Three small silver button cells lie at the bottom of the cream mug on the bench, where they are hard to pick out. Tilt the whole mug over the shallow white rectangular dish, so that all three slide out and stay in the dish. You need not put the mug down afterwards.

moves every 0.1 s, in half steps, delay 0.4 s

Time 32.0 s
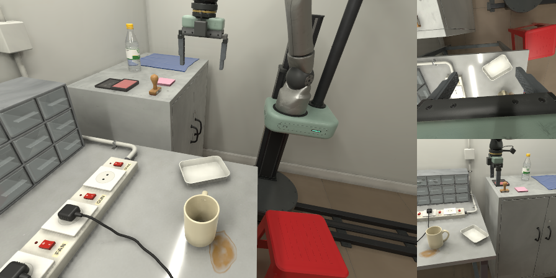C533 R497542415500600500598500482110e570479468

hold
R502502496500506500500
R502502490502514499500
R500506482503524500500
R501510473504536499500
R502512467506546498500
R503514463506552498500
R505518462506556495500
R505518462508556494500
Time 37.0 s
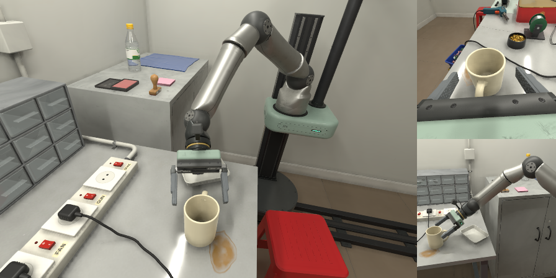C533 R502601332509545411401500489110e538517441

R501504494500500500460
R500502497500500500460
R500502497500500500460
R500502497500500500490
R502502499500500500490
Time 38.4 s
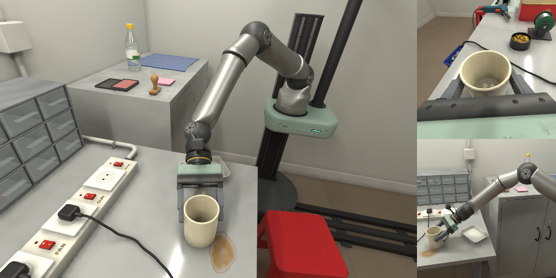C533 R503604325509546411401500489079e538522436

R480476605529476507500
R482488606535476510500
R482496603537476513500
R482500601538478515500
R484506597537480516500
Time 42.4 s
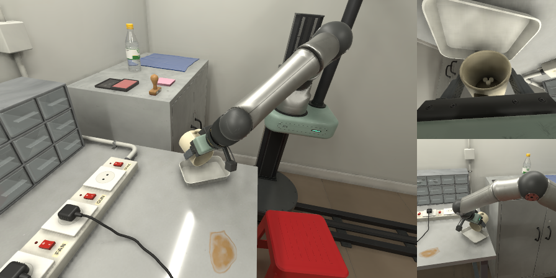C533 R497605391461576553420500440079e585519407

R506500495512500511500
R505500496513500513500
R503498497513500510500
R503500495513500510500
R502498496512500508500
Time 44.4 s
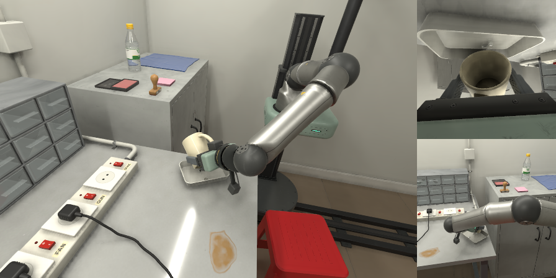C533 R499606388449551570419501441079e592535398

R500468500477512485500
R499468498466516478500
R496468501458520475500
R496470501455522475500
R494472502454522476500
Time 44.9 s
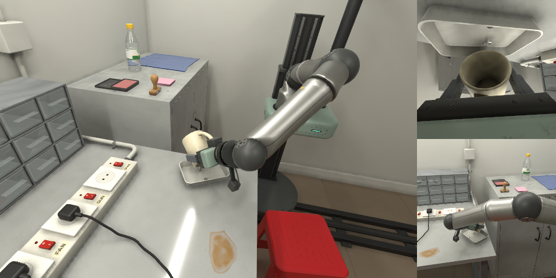C533 R499603388452555568418500442079e590532400

R494472502450522477500
R493474504449522480500
R492476506449522483500
R492478506448522484500
R491476508447522487500
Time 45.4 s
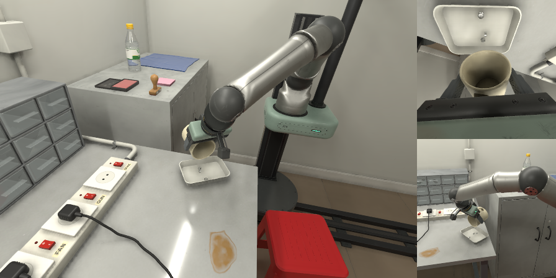C533 R498595388479586546409500459079e579514412

R488478507447522489500
R488480510447522489500
R487480513447522492500
R489480515446522495500
R487482516445522496500
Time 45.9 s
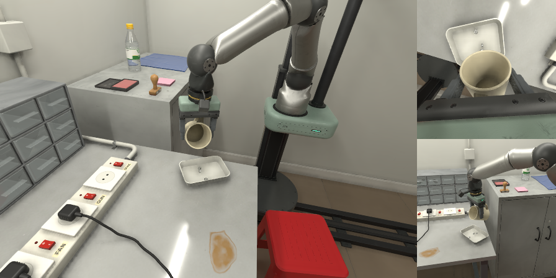C533 R496590389497600505403499477079e570497431

R487484516445522499500
R488484517444522502500
R488484520447520505500
R488488520453518506500
R490490519458518506500
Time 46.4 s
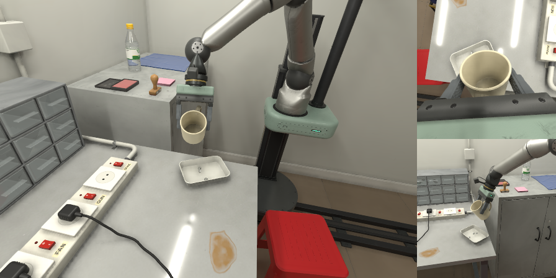C533 R493584393499587451400499501079e565486452

R492494515467514507500
R493496511478510505500
R497498505488506502500
hold
hold
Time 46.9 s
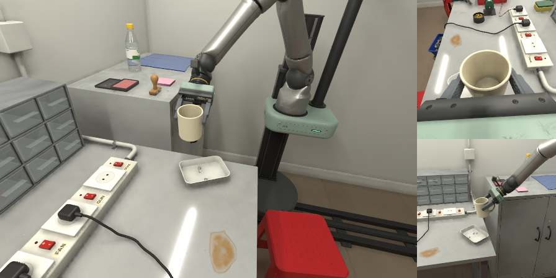C533 R490581397484558420402499519079e560484466

hold
hold
hold
hold
hold
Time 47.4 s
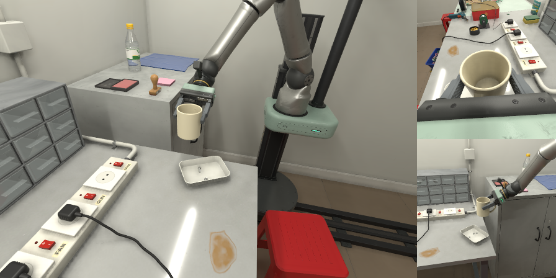C533 R489580399477545414403499525079e559485467

hold
hold
hold
hold
hold
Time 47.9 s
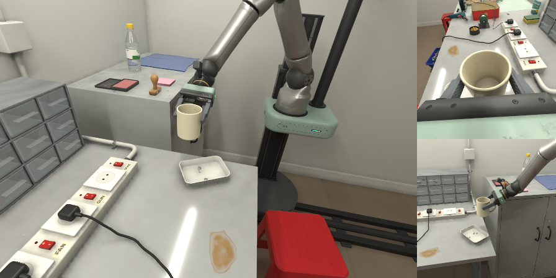C533 R489580399477545414403499525079e559485467

done
